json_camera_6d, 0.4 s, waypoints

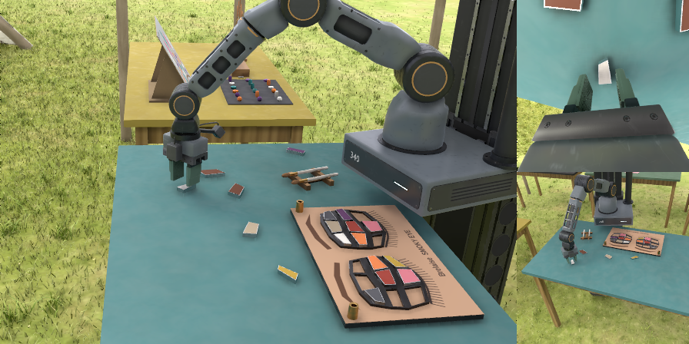R -175 11 1474, -6 92 40, 81 27 -52, 40. Base. Camera 1441, 5 -92 -40
{"arm": {"position": [-0.175, 0.011, 1.474], "rotation": [0.585, -0.294, 0.756, 0.809, 0.275, -0.519], "gripper": 0.040}, "base": [0.000, 0.000, 0.000]}

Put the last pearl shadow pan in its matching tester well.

{"arm": {"position": [-0.175, 0.021, 1.478], "rotation": [0.585, -0.293, 0.756, 0.809, 0.276, -0.519], "gripper": 0.040}, "base": [0.000, 0.000, 0.000]}
